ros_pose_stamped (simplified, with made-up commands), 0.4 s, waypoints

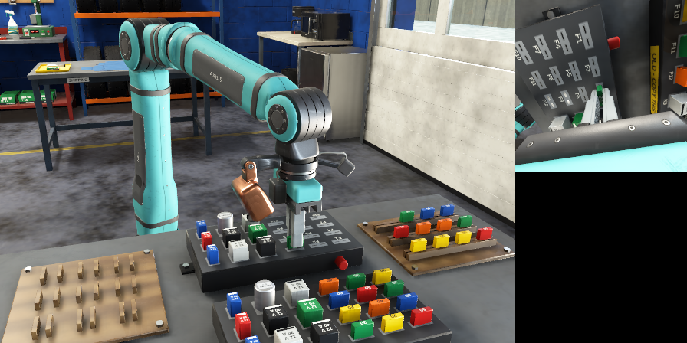R 586 236 55, 1 0 -100, 100 7 1, 8. Camera 1283 1 460, -91 22 -36, 23 97 0
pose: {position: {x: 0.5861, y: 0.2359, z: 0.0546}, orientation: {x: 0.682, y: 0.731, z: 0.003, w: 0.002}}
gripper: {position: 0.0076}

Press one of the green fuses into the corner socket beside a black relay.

pose: {position: {x: 0.5859, y: 0.2357, z: 0.0458}, orientation: {x: 0.683, y: 0.731, z: 0.000, w: 0.002}}
gripper: {position: 0.0000}
